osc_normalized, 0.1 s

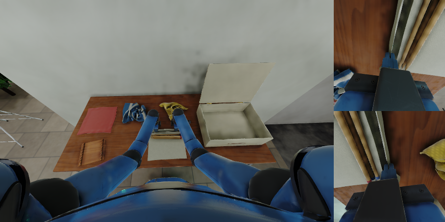R 542 -99 22, -1 0 -100, 100 0 -1, 2. L 542 71 23, -1 0 -100, -100 0 1, 2. Base. Camera 106 -3 873, 59 -3 -80, -4 -100 0

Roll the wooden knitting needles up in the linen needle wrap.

[-0.018, 0.001, 0.034, 0.000, 0.000, 0.000, 0.92, -0.017, -0.002, 0.036, 0.000, 0.000, 0.000, 0.91, 0.000, 0.000, 0.000]
